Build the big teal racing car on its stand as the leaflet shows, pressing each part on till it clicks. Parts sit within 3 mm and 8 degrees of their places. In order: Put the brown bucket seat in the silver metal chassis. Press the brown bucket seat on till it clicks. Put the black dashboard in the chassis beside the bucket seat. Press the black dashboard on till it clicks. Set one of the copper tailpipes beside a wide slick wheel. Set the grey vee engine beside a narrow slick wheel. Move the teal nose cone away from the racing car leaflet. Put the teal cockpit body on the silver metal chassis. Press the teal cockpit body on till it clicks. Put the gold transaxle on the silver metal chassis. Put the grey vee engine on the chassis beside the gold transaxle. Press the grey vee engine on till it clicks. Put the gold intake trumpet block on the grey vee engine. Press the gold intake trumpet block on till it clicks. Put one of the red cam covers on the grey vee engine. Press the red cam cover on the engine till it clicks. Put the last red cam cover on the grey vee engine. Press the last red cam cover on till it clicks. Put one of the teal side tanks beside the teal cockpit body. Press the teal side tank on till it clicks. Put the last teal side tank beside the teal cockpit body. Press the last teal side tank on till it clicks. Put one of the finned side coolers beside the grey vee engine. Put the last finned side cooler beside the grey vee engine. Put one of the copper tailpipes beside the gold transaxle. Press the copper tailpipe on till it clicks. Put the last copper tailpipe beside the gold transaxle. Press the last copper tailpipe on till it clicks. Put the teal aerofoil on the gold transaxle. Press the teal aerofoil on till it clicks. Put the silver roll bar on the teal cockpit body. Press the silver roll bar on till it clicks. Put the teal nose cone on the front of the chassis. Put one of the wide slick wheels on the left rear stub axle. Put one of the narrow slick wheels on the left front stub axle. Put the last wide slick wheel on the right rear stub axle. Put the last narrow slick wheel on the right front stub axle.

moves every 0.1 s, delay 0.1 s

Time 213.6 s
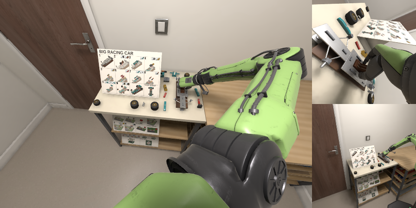C552 R546641394507587549401500514018t515524624i516570625m507543572r490540565e589549321 E462552

R500494500e500495500
R500487500e500487500
R499483499e500483500
R500486499e500486500
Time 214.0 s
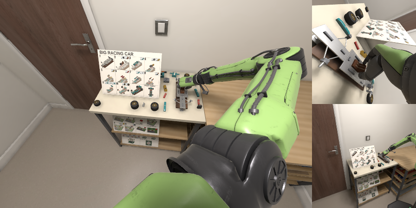C552 R546641395507587549401500514018t515524624i516570625m507543574r490540566e589548321 E462552

R500493499
hold
hold
hold
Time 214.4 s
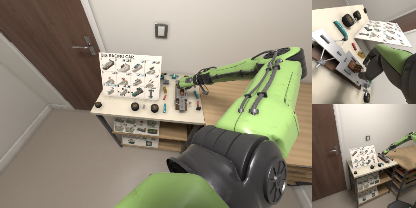C552 R546641394507587549401500514018t515524624i516570625m507543574r490540566e589549321 E462552

hold
R499500497498498502500t500505500i499496500
R499500494496496503500t500512500i500489500
R499499492494495504500
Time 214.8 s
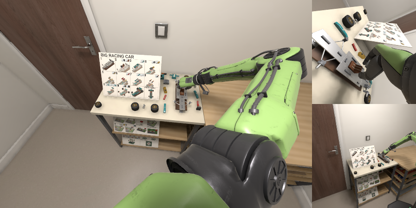C552 R546641393504589546401498511012t515528624i515566625m507543574r490540566e589549321 E462552

R499498491494496504500t500502499i500497499
R499499494t501508498i501492498m500500499r500500499
R499500497499499501500t500499500i500499500m499500500r500500501
Rt501507498i501493498m500500499r500500499
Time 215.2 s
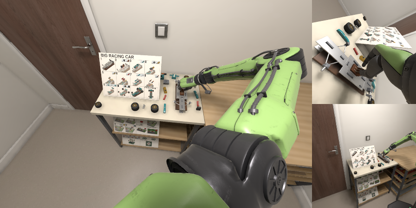C552 R545641391499591542400495508000t515536623i516557624m507543573r490540566e589549321 E462552

Rt501512496i502489496m500500497r500500497
Rt502517494i503484494r500500497
Rm500500497r500500497
Rt500495503i499505503m500500503r500500503
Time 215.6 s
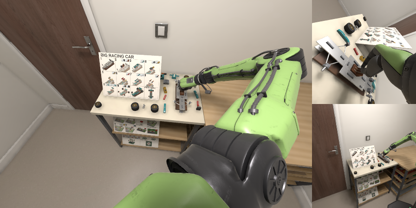C552 R545641391499591542400495507000t516542622i517552623m507543570r490540563e589549321 E462552

Rt500496501i499505501m500500503r500500502
Rt500495501i499505501m500500503r500500503
R500500500t499497501i499503501m500500501
R500501500
Rt500500501
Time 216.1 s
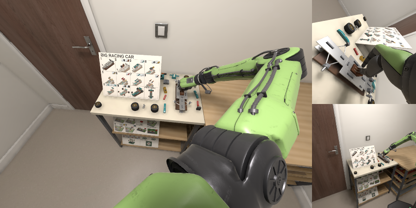C552 R545641391499591542400495507000t515536624i516557625m507543574r490540566e589549321 E462552

R500502500
R500502500
R500503500
R500503500
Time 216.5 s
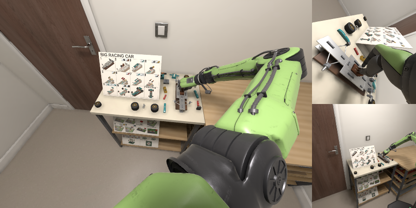C552 R546641391499591542400495507000t515537624i516558626m507543574r490540566e589550321 E462552

R500504500
R499504500
R499504500
R500504500
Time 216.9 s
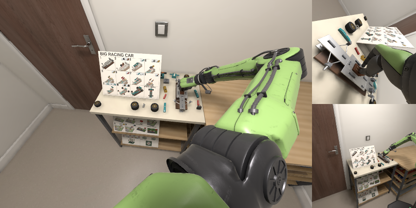C552 R545641391499591542400495507000t515537624i516558626m507543574r490540566e589550321 E462552

R500505500
R500505499
R500505499e500505500
R500505500e500505500
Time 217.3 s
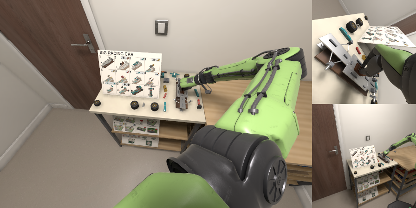C552 R546641391499591542400495507000t515537624i516558626m507543574r490540566e589550321 E462552

R499506500e499506501
R500507500e500506500
R500508501i500499500e500506500
R500502502e500499500
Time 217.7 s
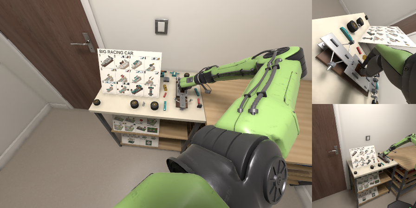C551 R545640392499591542400495507000t513536624i516558626m507543574r490540566e589549323 E462552

hold
R501502502t502502500
hold
hold
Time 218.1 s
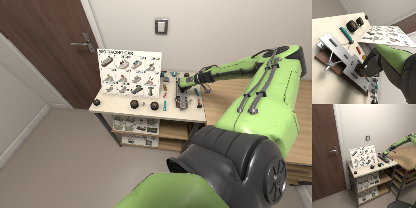C551 R545640392499591542400496507000t515535625i516557626m507543574r490540566e589549322 E462552

hold
Rt500503499
R501504501
R501505501t500504499
R500507501
R500508501
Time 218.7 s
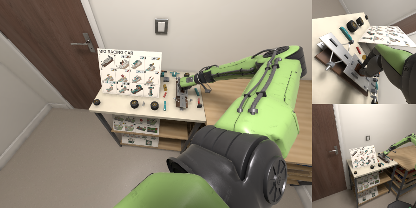C551 R545639392499591542400496508000t515535624i516557626m507543574r490540566e589549323 E462552

R501510501
R501511502t501505499
R500504505499500500500e500500500
Rt502506499
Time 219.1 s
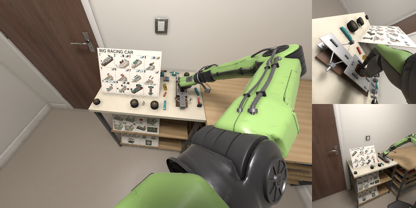C551 R545638393500591542400496508001t514534624i516557626m507543574r490540566e588547325 E462552

Rt501506499
Rt498508498
Rt498508498
Rt498509498
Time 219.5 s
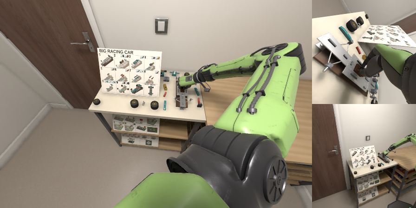C551 R544638393501591542400497508001t517534625i516557626m507543574r490540566e587547324 E462552

R501503502e504501497
R501497502t497510498e503495497
R501488502e503487497
R500478501t496507498e502480498
R501470498t498500500e501476499
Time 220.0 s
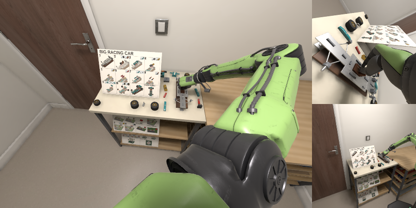C552 R545640392500591541400496508000t515543623i516557626m507543574r490540566e588546321 E462552

R502469497t500495501e500476500
R502472498t501494501e500477500
R501475499t501495501e500477500
R500476498e500477500
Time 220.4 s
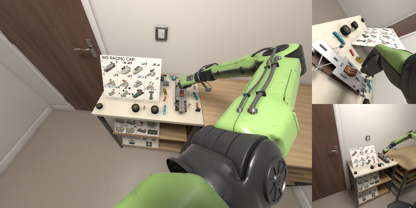C552 R545638392498591541400495507000t514539624i516557626m507543574r490540566e588546322 E462552

R500475497e500477500
R500474497t500499500e500477500
R500476497e500478500
R500481498e501479499
